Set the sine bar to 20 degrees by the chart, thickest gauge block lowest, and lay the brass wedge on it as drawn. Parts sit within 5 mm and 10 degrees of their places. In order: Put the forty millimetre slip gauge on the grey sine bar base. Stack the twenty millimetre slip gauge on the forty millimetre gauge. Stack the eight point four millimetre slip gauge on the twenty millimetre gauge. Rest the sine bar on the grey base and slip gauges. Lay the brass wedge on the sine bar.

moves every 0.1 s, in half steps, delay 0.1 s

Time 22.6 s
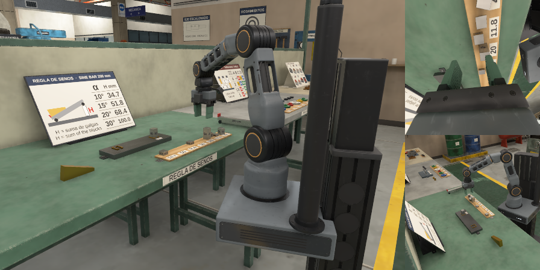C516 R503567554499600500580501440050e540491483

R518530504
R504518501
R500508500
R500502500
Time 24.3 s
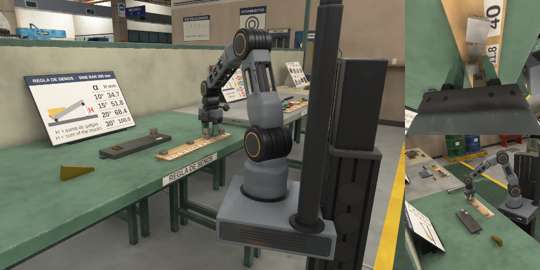C516 R508586555499600499581500441040e539493489

hold
hold
hold
hold
R500492500
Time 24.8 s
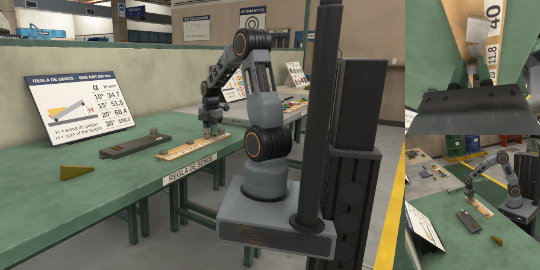C516 R508586555499600499581500441023e539493489

R500478500
R500466500
R500464500
R500472500
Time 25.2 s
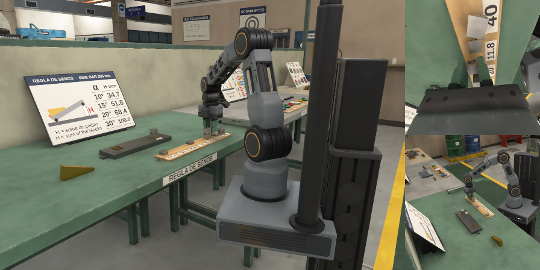C516 R508581555499600500581500441023e540493487

R500486500
hold
hold
R497472500
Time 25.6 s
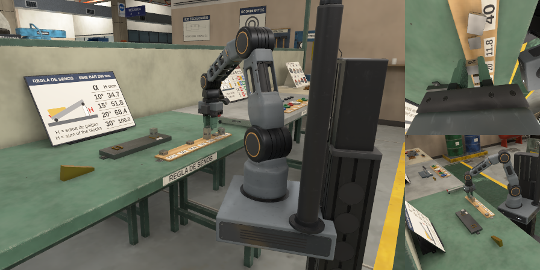C516 R508578555499600499581500441023e540492486

R490444499
R472424495
R450426490
R425442485
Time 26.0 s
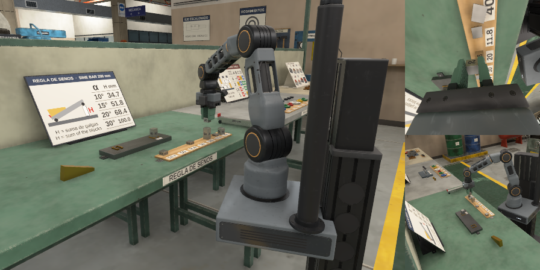C516 R504566554499600500581500441023e541491483

R407466481
R395490478
R395504478500500500500
R395510478
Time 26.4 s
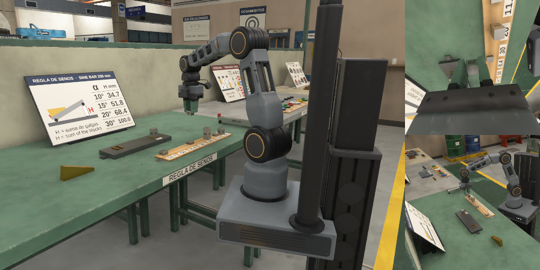C516 R485560550500600500581500441023e536493485

R394512479
R395514478
R398516478
R411522479
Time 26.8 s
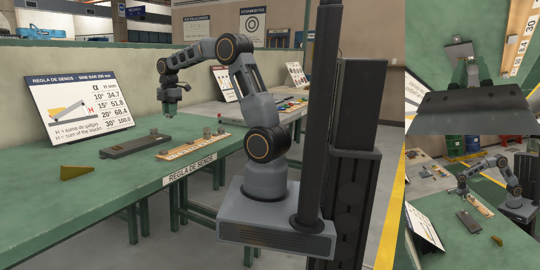C516 R463563546500600500581499441023e525497489

R429526483
R456526490
R476522496
R490514499
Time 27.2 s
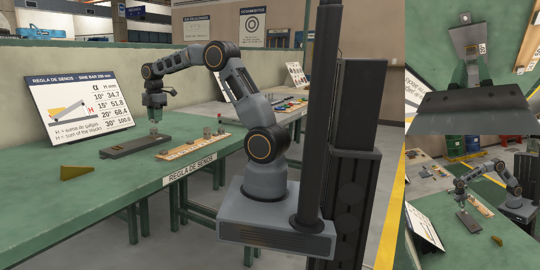C516 R450568544500600500581500441023e515502492

R497506500
hold
hold
R499506501
R499510501
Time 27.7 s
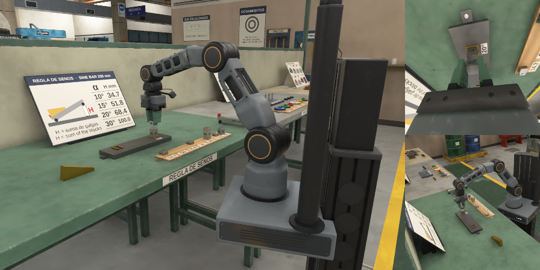C516 R449569543500600500581500441023e514503493

R499514499
R500512500
R500512500
R500510500
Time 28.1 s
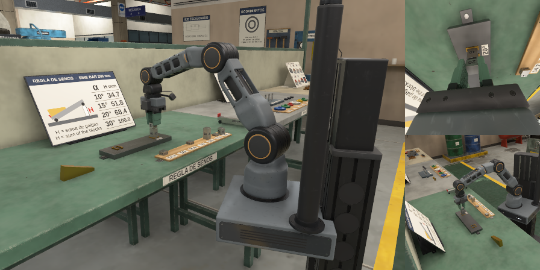C516 R449572543500600500581500441023e514504493

hold
hold
R500504500500500500521
hold
hold
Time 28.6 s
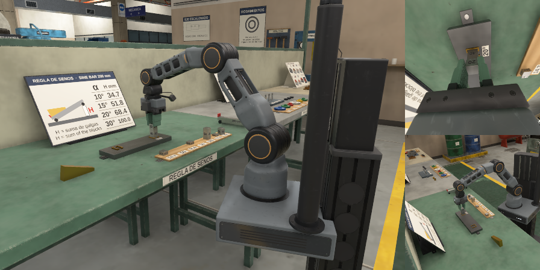C516 R449572544500600500581500441023e514504493

hold
hold
hold
hold
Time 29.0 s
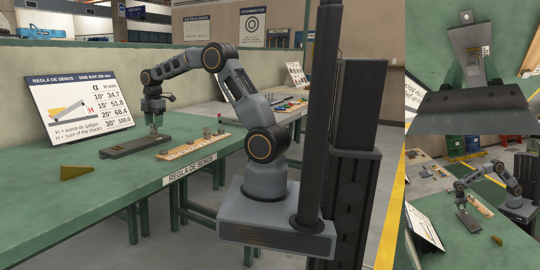C516 R449573544500600500581500441044e513504493

hold
R506474500500502500506
R516450504
R541442510
R567454515
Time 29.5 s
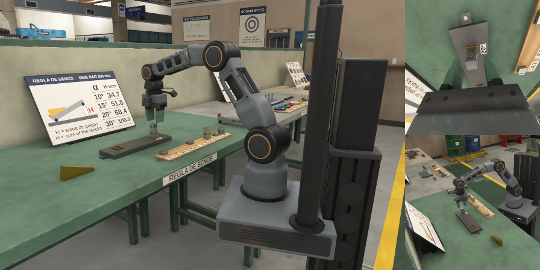C516 R451566544499600500580500440048e515502492

R585474519
R593494522
R598510523
R598516523
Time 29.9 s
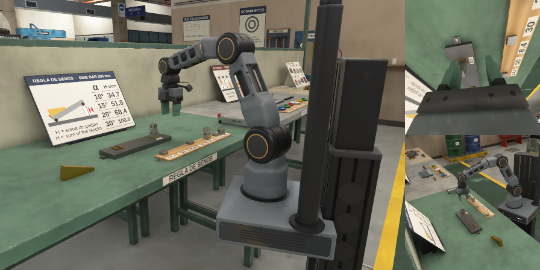C516 R469562548499600500580501440050e525497489

R596520522
R596520522
R596520522499502499500
R595524523
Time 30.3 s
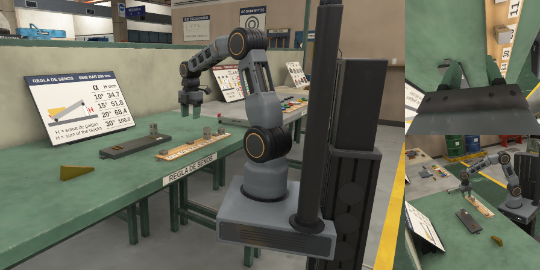C516 R490566552499600500580501440050e535493486

R592532524501502499500
R586538521
R569544515
R548548511
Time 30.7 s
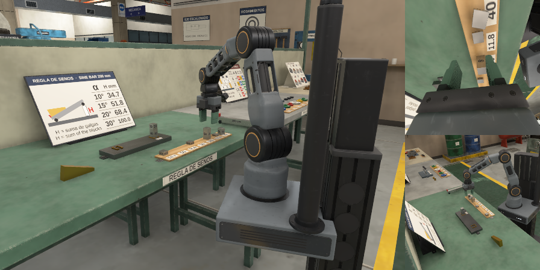C516 R508574556499600500579500439050e540492485

R527542507
R511530503
R503516500
R500506500
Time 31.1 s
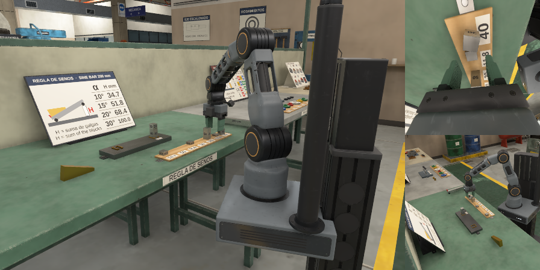C516 R513581557500600500580500439050e541493488

R500502500
hold
hold
hold
R500514500
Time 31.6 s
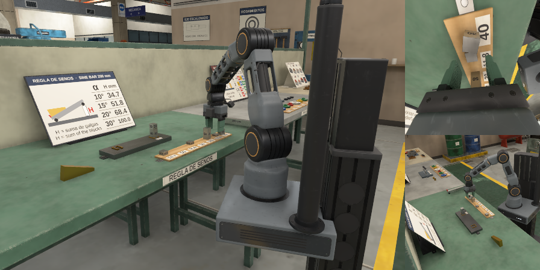C516 R513582557500600500580500439050e541493488

R500528500500500500490
R500530500
R500522500
R499512499
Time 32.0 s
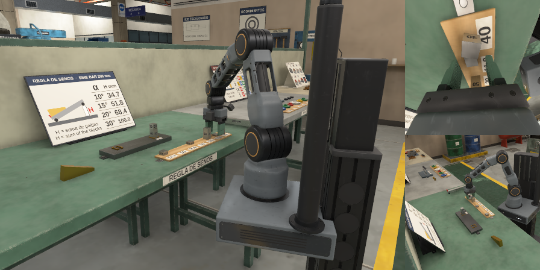C516 R513586558500600500580500439050e540494490

hold
R500500500
R500500500500500500460
hold
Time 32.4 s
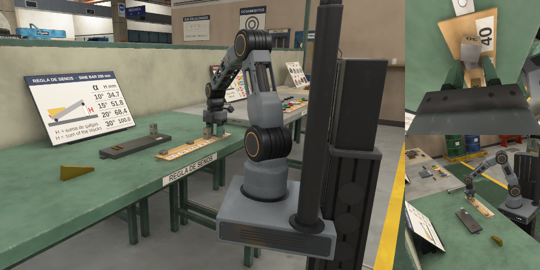C516 R513588557500600500580500439040e540494491

R500500500
hold
R500498500
R500486500
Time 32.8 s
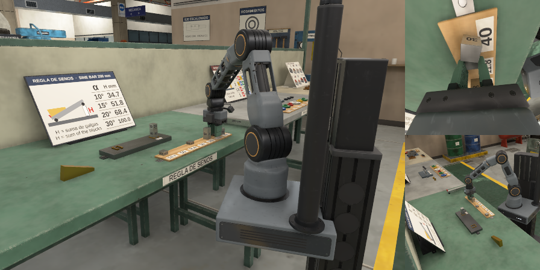C516 R513588557500600500580500439023e540494491

R500472500
R500464500
R500466500
R500478500
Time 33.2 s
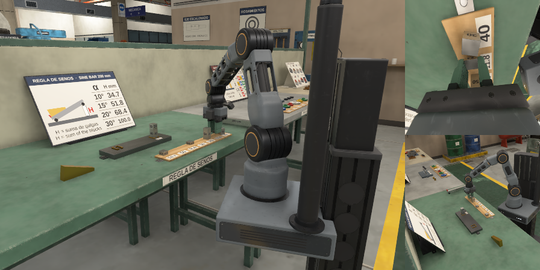C516 R513583557500600500579500439023e540493489

hold
hold
hold
R489476500
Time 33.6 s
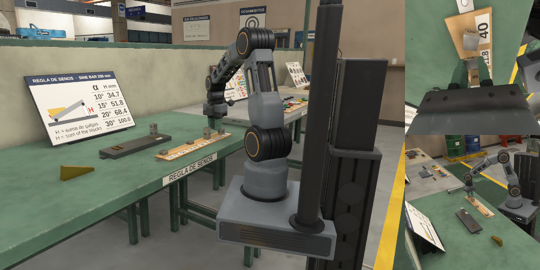C516 R513580557500600500580500439023e541493488

R473452496
R446444486
R422452479
R404464475497498500500
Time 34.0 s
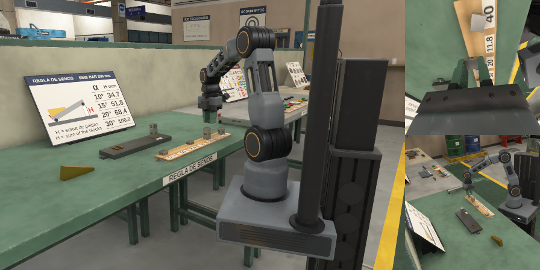C516 R506572556500600500579500439023e540492485

R397476474
R394482474
R394486471
R394486471501498501500
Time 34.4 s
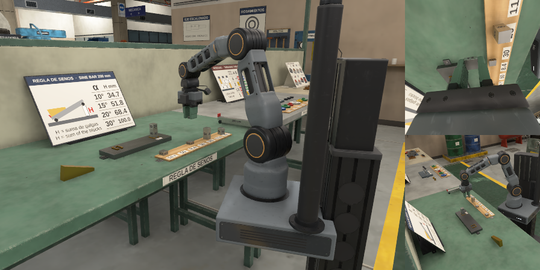C516 R484566551500600499580499440023e534493486

R395488472
R395488472
R397492474499500501500
R409498475
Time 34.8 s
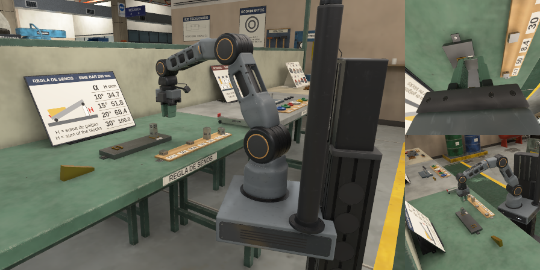C516 R462563545500600500581500441023e524497489

R425506479
R449514486
R472518492
R490514496
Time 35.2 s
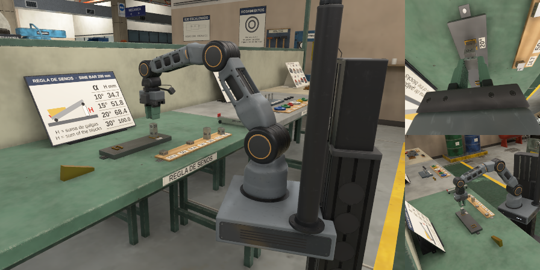C516 R448565541500600499581499441023e515502491

R497506500
hold
R501500501
hold
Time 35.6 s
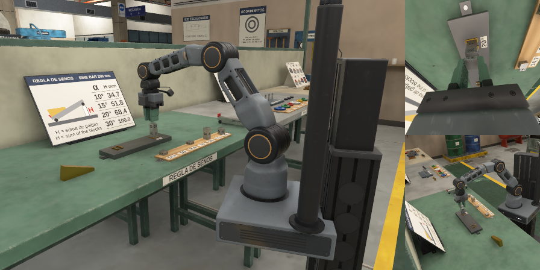C516 R447566541500600499581500441023e514503492

hold
R500504500
R501508499
R501512499
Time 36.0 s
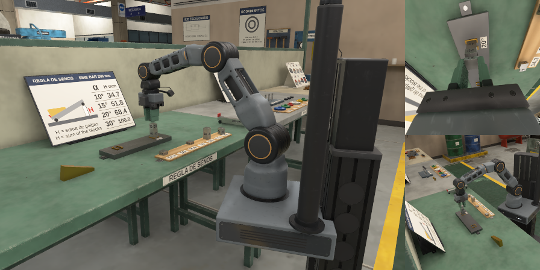C516 R447567541500600499581500441023e514503492

R503512500
R501510501
R500508500
hold
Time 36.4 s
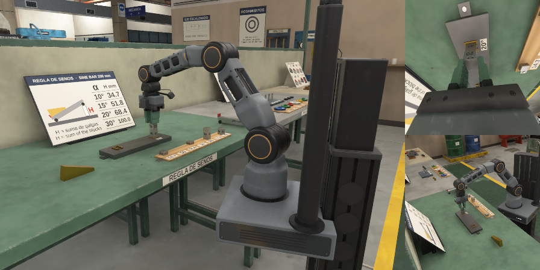C516 R448569541500600499581500441023e514503492

hold
hold
R500500500500498500521
hold
hold
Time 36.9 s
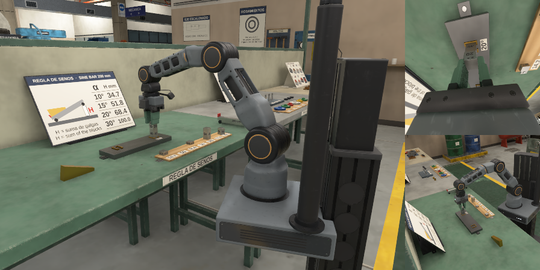C516 R448570541500600499581500441023e514503492

hold
hold
hold
hold
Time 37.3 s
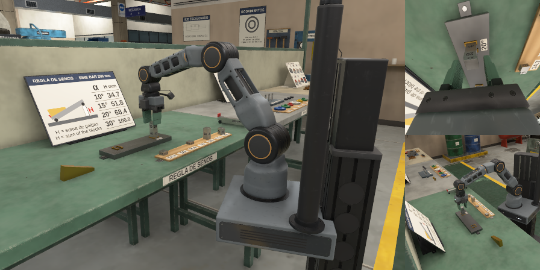C516 R448570541500600499581500441044e514503492

hold
R510478510500506500508
R526456520500514500500
R551454539500522500500
R574472556500530500500
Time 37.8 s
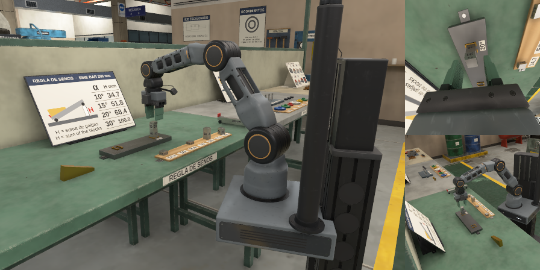C516 R451564544500600499577500436044e515502492

R588490567499538499500
R594502570499542499500
R595510572501546499500
R595512572501548499500
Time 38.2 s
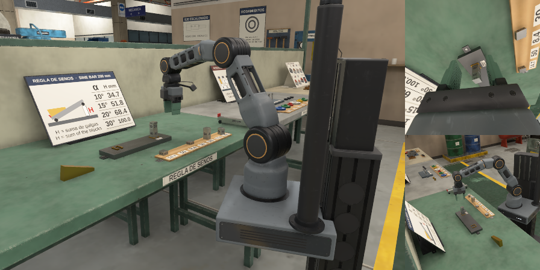C516 R470562557500600499556499417052e523500494

R594510570501552499500
R594510570500554500500
R595512572500554500500
R594512570501554499500
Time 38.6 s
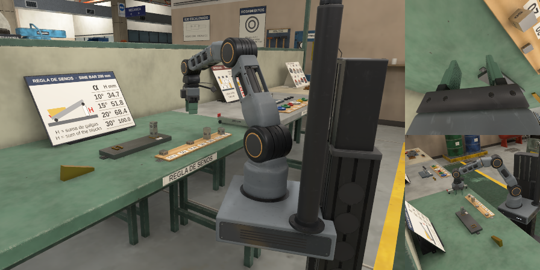C516 R490565572499600499521499402052e530500499

R594512570501554499500
R592512569500552500500
R594512570500550500500
R594512570501548499500
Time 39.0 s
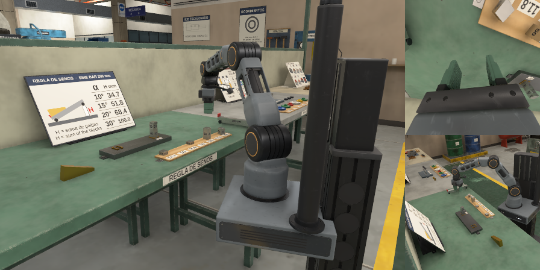C516 R510567586499600499483499401052e535503507

R594512570501544499500
R592512569501540499500
R589514569500536500500
R587518566500530500500
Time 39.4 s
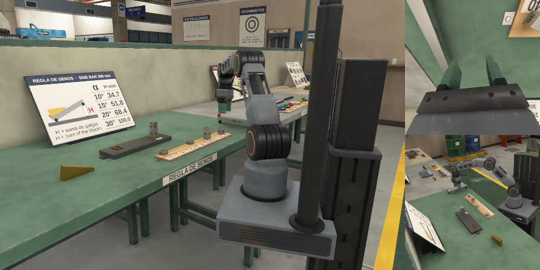C516 R529570601500600500453499412052e541509517

R574524556501518499500
R558526544
R534524525
R517522514500500500500
